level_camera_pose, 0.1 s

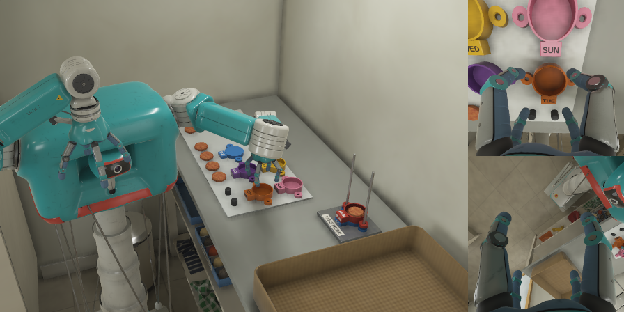R -306 612 917, 0 100 0, 88 0 47, 126, tips 0 -73 123, 72 0 123, 0 72 123, -72 0 123. L 105 981 1415, 0 100 1, 91 0 -40, 86, tips 0 49 123, 49 0 123, 0 -50 123, -49 0 123. Base. Camera 1925, 0 54 84, 100 0 0
R423653479500600500588500547126t500500500i500500500m500500500r500500500 L526745604500600501591500460086t500500500i500500500m500500500r500500500 B500500500

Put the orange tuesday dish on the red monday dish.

L526748603500600501591500460086i501500500
